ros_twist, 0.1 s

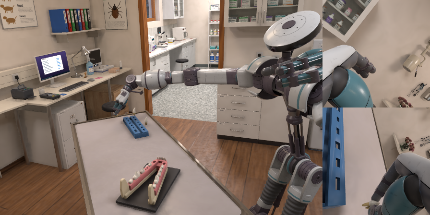R 829 -733 78, 46 -12 -88, 47 87 13, 0, tips 22 43 153, 25 70 154, 9 55 79. L 549 583 598, 91 -35 -22, -39 -91 -17, 119, tips 21 14 152, 30 -130 154, 6 -130 154. Base. Camera 939 1098 740, -22 -92 -33, -97 25 -5

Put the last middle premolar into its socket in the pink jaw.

right_twist: {linear: {x: -0.005, y: 0.022, z: 0.040}, angular: {x: 0.00, y: 0.00, z: 0.00}}
right_gripper: {position: 0.000}
right_thumb: {thumb_x: 0.000, thumb_y: 0.000, thumb_z: 0.000}
right_index: {index_x: 0.000, index_y: 0.000, index_z: 0.000}
right_middle: {middle_x: 0.000, middle_y: 0.000, middle_z: 0.000}
left_twist: {linear: {x: 0.000, y: 0.000, z: 0.000}, angular: {x: 0.00, y: 0.00, z: 0.00}}
left_gripper: {position: 0.119}
left_thumb: {thumb_x: 0.000, thumb_y: 0.000, thumb_z: 0.000}
left_index: {index_x: 0.000, index_y: 0.000, index_z: 0.000}
left_middle: {middle_x: 0.000, middle_y: 0.000, middle_z: 0.000}
cmd_vel: {linear: {x: 0.000, y: 0.000}, angular: {z: 0.00}}
